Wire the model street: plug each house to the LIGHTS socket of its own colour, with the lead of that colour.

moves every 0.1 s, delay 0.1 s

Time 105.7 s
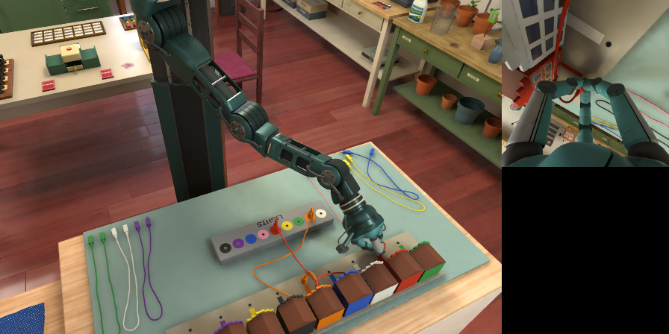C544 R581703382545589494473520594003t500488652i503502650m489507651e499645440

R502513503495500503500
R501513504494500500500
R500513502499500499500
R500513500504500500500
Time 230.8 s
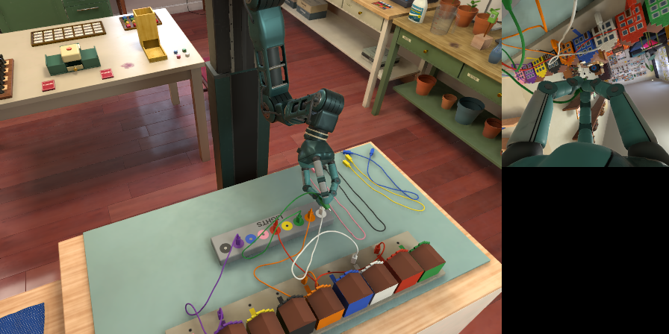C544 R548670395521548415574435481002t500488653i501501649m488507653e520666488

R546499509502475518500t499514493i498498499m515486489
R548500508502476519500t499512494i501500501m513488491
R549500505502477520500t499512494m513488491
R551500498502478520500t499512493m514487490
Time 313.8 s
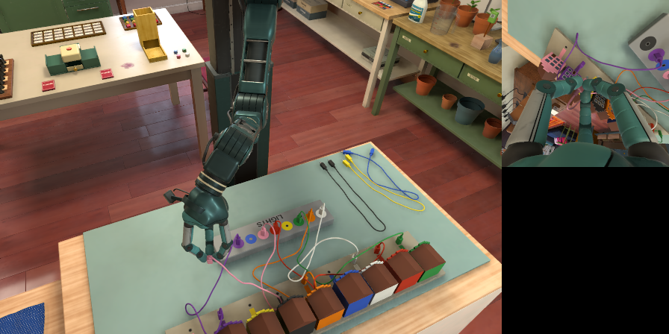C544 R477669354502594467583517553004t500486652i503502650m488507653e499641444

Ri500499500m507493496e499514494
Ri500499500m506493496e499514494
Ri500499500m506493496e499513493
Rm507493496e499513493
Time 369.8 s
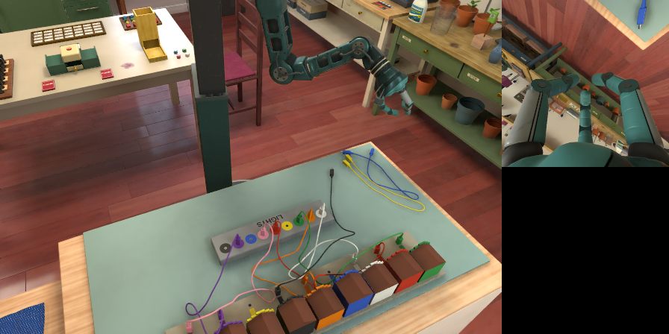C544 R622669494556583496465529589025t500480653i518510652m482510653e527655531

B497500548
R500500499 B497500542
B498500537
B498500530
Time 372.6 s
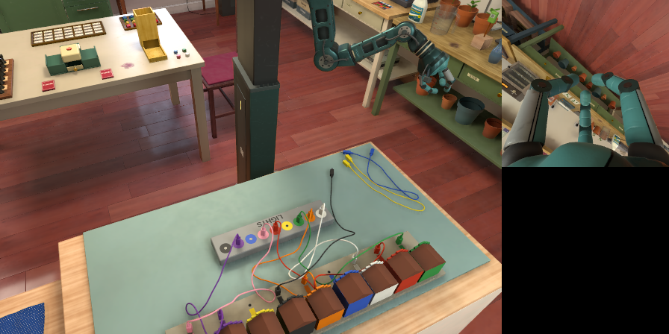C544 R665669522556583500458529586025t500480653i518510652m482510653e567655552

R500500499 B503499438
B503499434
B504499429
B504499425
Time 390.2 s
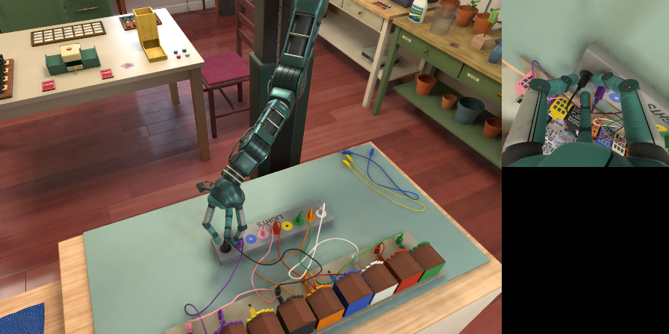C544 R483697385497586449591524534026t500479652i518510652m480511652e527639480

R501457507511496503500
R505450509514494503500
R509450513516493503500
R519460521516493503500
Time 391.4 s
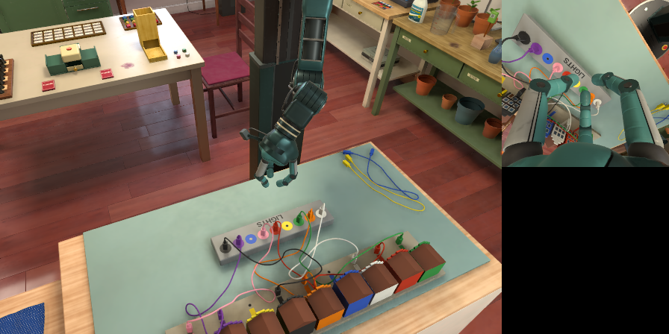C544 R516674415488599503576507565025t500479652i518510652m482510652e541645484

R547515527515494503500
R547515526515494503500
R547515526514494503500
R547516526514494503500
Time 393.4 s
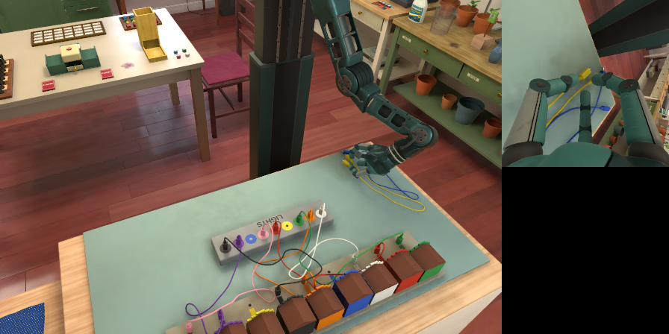C544 R585702462460568561554463576025t500479652i518510652m482510652e577642491

hold
R499500501
R496501505503501502500
R492503510506502504500
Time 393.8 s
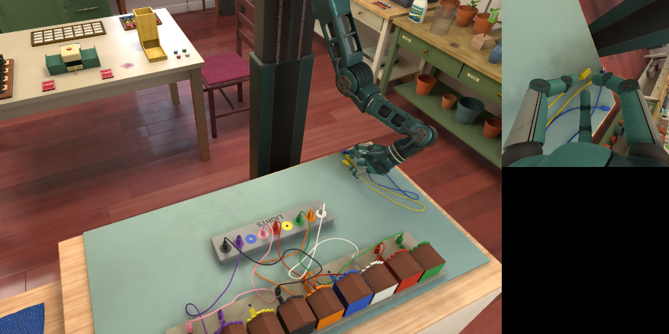C544 R584703463460568562554463576025t500479652i518510652m482510652e577643491

R491507512508503505500
R492510511508502505500
R495510507506501504500
R498508504503501502500
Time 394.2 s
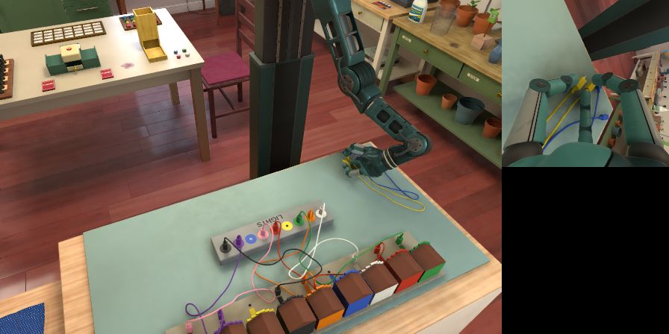C544 R581705468458558570559459569025t500479652i518510652m482510652e578641489

R500506502
R500504501
R500502501500500500500
R500502501m498501501
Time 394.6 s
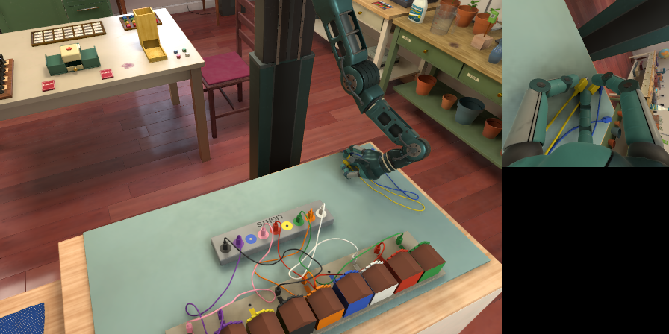C544 R580707468458556571560459568023t500480652i518510652m484509652e580639486

hold
Rt500500501
Rm498501501
Rt500503501i497498500m502499501
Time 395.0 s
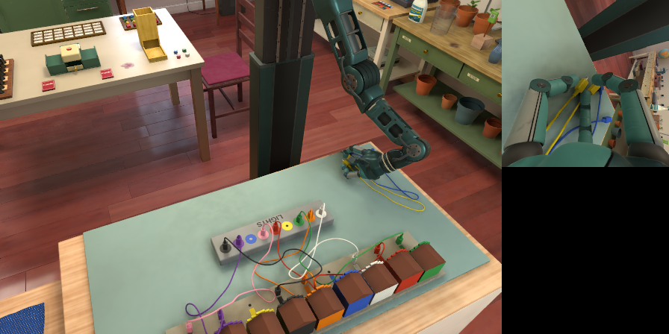C544 R580707468458556571560459568023t500480652i518510652m483510652e580639486

Rt500505500i496498500m503498500
Rt500505500m504498500
Rt500505500i496498500m504498500
Rt500503500i496498500m504498500
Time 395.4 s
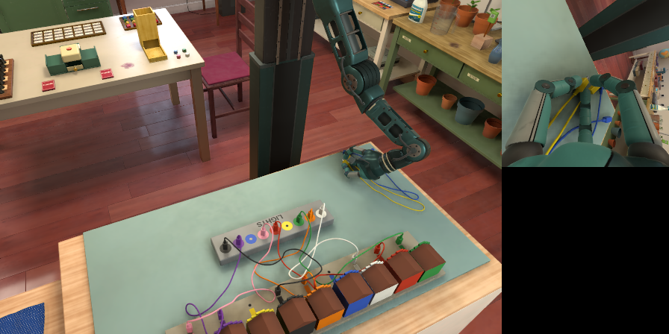C544 R581708468458556571560459568015t500485653i514508652m486508652e580639486

Rt500499500i496498500m499500500
Rt500499499i496498500
Ri496498500
Ri496498500
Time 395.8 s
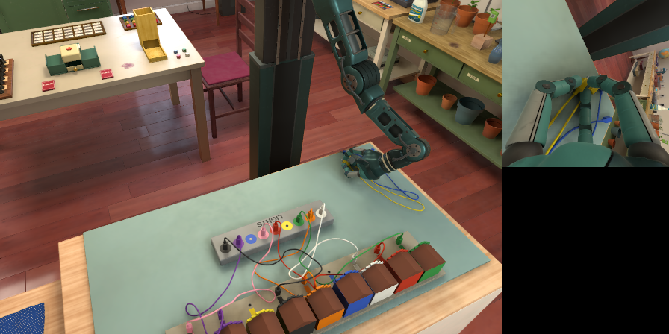C544 R581708468458556571560459568012t500485653i510506652m486508652e580639486

Ri496497500
Ri496497500
Ri495497500
Ri495497500
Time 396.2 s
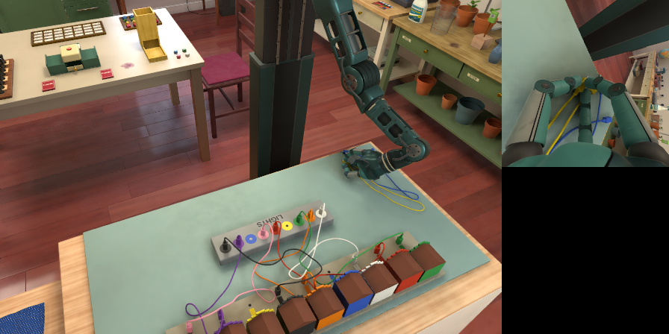C544 R581708468458556571560459568008t500485652i506503653m486508652e580639486

hold
Rt500504499i496497497m504497498
Rt500506498i493496495m507496497
R500499500t500506497i493496494m508496496
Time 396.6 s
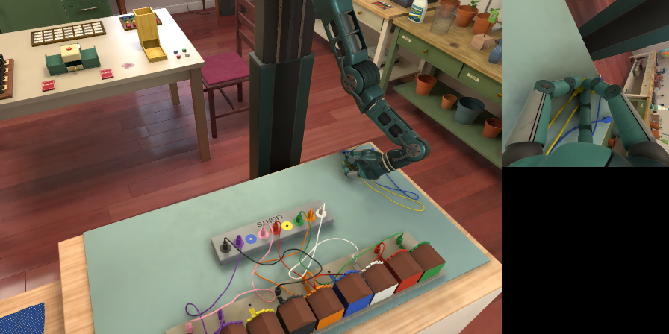C544 R581708468458556571560459568005t500485652i503502653m487508652e580639486

R501493498500499501500t500507497i492495494m508495496
R502486494t500507497i491495494m509495496
R503477487497498500500
R501470479494498500500t500506498i494496496m507496497
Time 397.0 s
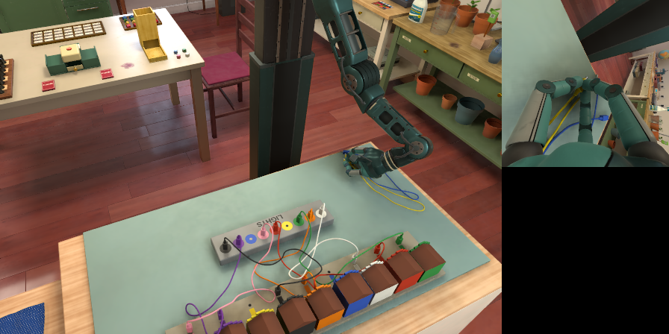C544 R581704467457556571560459569003t500486652i502501651m488507652e580639486

R497467468490500499500
R493468459487502498500t500507497i492496495m509495496
R490469455485503497500t500506497i494497496m507496496
R489470457484504496500
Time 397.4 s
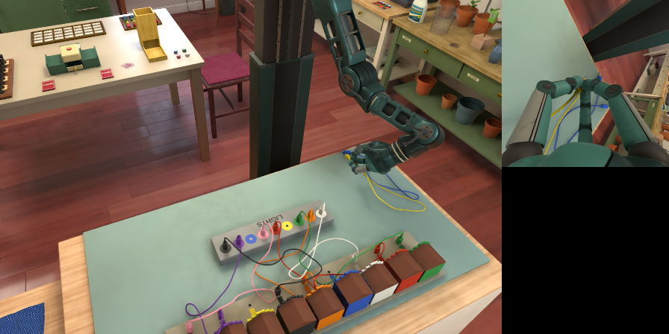C544 R580690452459568561560470574003t500486652i502501651m488507652e578639485

R488472459483505496500
R487474462482506496500
R486475463482506496500
R483478464483505495500
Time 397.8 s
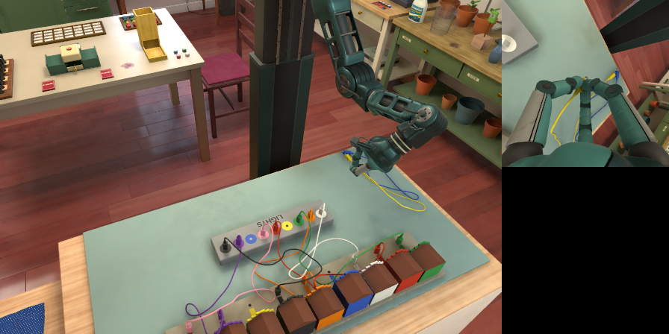C544 R575679434468584544564485575003t500486652i502501651m488507652e574637480

R480481463483505495500
R478485464482506496500
R475487464482506496500
R472490466483506496500
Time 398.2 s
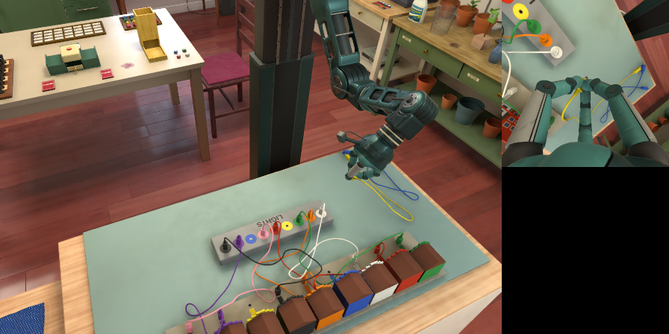C544 R567672418477594524570499572003t500486652i502501651m488507652e569636476

R469494468482506495500
R467497469482506495500
R465499471482506496500
R462499475482506496500
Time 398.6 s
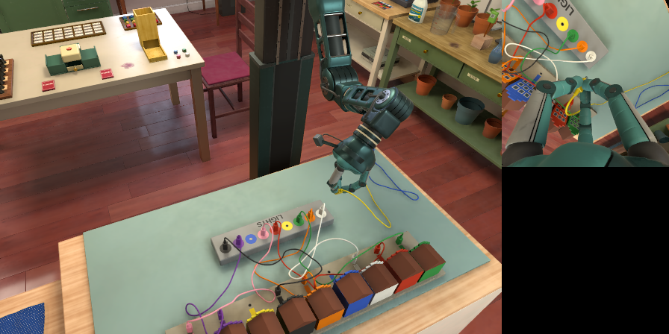C544 R554670403486599501576510564003t500486652i502501651m488507652e562637475

R458501481482506496500t500507496i492496495m509495495
R455502490482506496500t500505497i494497496m507496496
R454506506482506496500t500506497i494497496m508496496
R458513517482507496500m507496497
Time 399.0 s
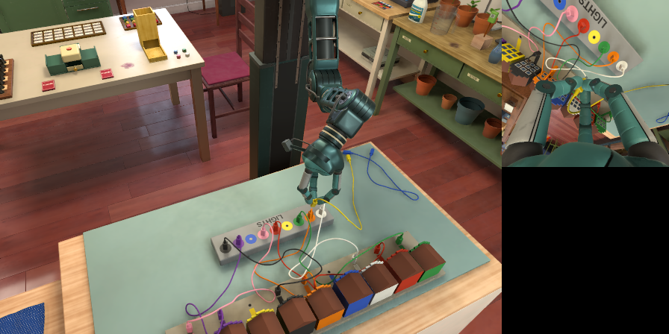C544 R536670396491597477582520553003t500486652i501501651m488507652e552641479

R470528520482507496500t500506498
R483539516483506496500
R493543510485506497500
R498539506487505498500
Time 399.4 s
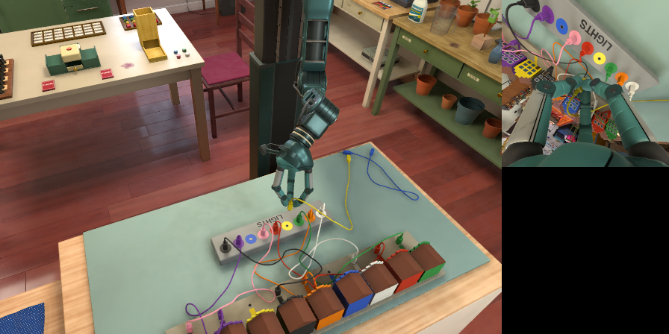C544 R525682402494588454588526539003t500486652i502501651m487507652e547651498

R501531503491503498500
R501521502495502499500
R500512500
R500508500
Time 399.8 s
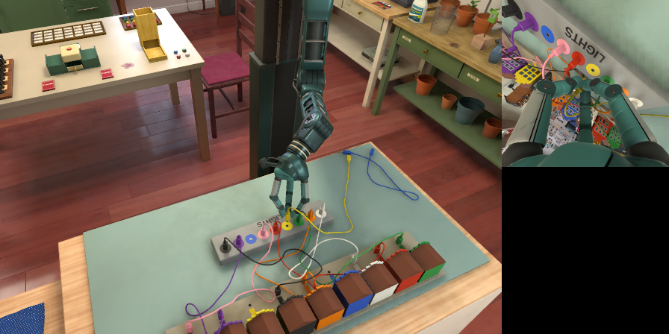C544 R525694403494583444591528532003t500486652i502501651m487507652e547654507

hold
hold
hold
R500501501502500499500t500507496i493496495m509495495
R500503502504500499500t500509496i490495494m512493494
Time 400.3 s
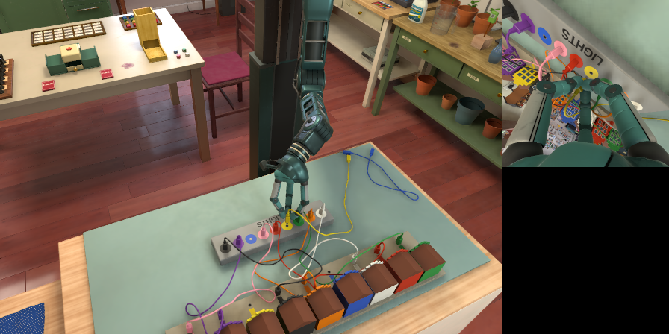C544 R525695403494583444590528532003t500486652i502501651m487507652e547654507

R500505502505500499500t500509495m512493493
R501505501505499499500
R500505500504499499500
R500505500i490494493
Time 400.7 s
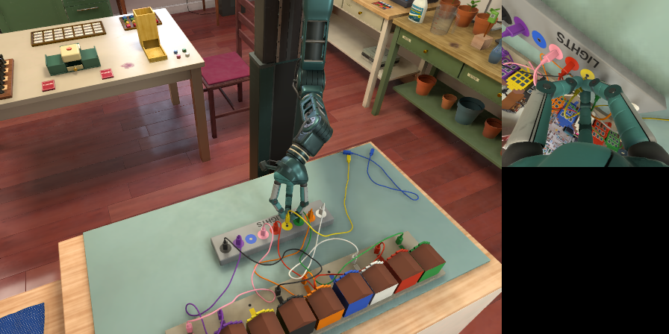C544 R525697404495586450591525534002t500487652i501501651m488507652e547654505

R501504500t500509496
R502502500
R499502500
R497502500t500510495i489494492m513493493
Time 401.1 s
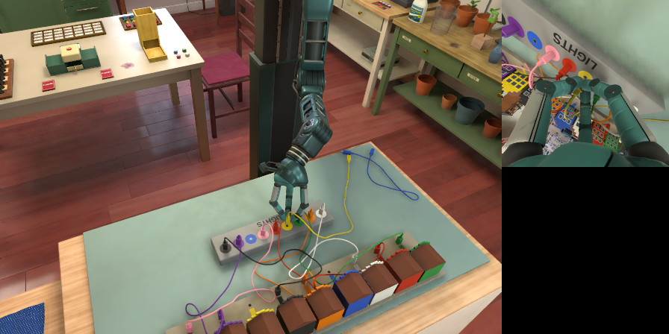C544 R525698404496587451591524535002t500487652i501500651m488507652e547654504

R499502500i488493492
R503502499t500512494i487492490m515491491
R501503499t500513493i485492489m517490490
R498503499
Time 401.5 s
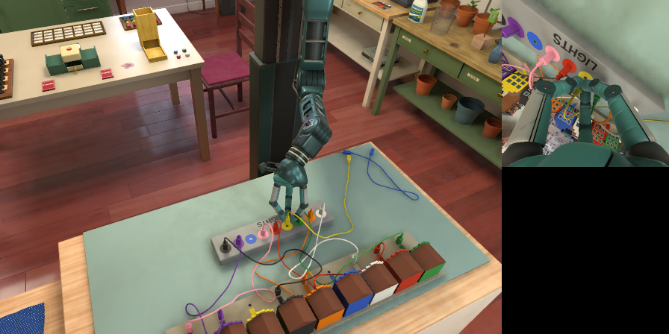C544 R525699404496587451591524535002t500487652i500500651m488507652e547654504

R498504499
R500505499
hold
hold
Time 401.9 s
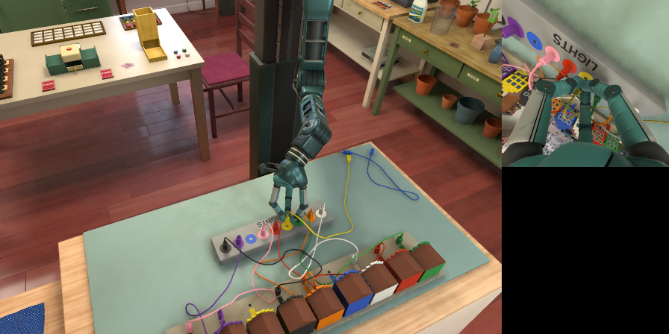C544 R525699404496587451591524535001t500487652i500500651m488507652e546653504

R500508500500501500500t500515492i483490487m519489488
R500510500499500500500t500518490i480488483m523487484
R500512500498500500500t500519489i479488482
R500513499498500500500m523486484
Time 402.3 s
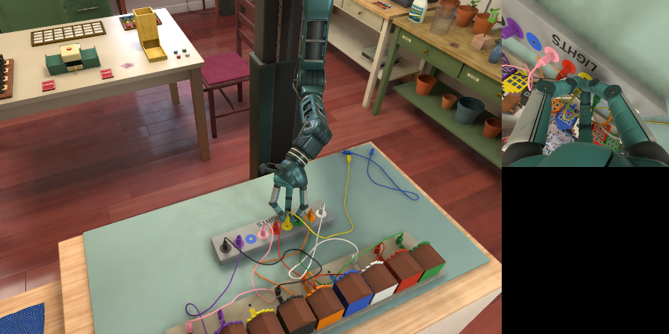C544 R525700404496586449591525534001t500487652i500500650m488507651e547654505

R499512498501500497500
R498511497505500495500
R499511495507500498500
R501511495507500503500
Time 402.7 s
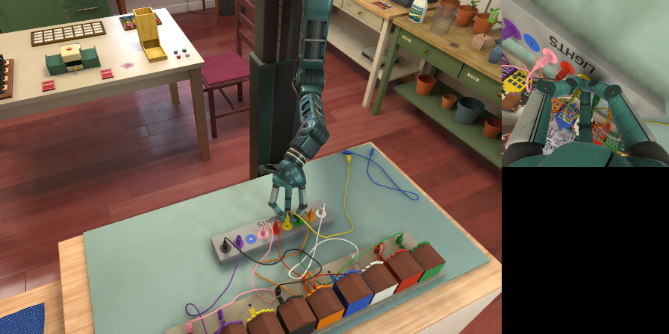C544 R525700404498586448592522534001t500487651i500500650m489507651e546654505

R502512497504500506500
R502513498500500507500
R501513498499500502500
R499513498500500497500
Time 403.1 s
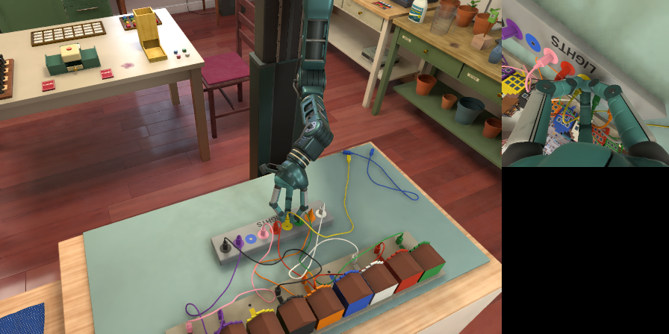C544 R525700404492587451590527534001t500487651i500500650m489507651e547653503

R499513497502500496500
R499513497
R500512497502500499500
hold
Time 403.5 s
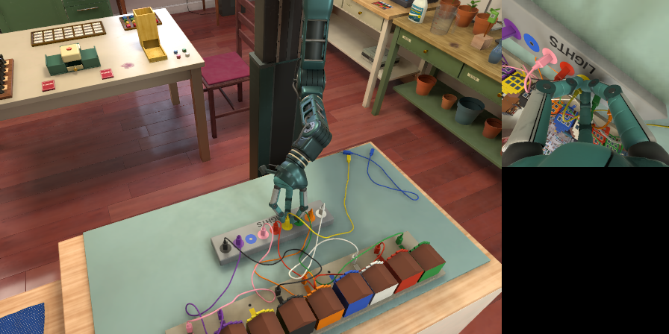C544 R525701404495586450591525534001t500487651i500500650m489507651e547653504

R500509498
R500503499
R500497499
R500497499
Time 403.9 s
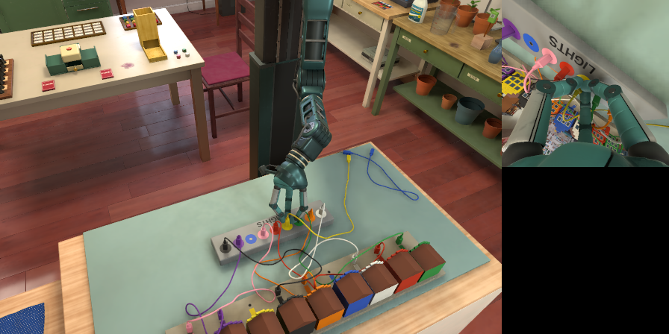C544 R525701404495587450591524534001t500487651i500500650m489507651e547654504

hold
hold
Rt500517491i482490485m521488486
R500499500t500507496i496498494m511494493
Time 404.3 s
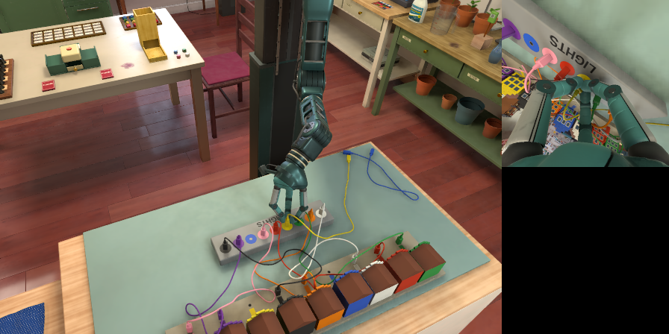C544 R525701404496587451591524534001t500487651i500500650m488507651e547654504

Rt500497500i512507501m499501500
R500498500t500493501i517510502m494503501
R500497501t500493501i519511504m493504501
R500496501t500494501i511506503
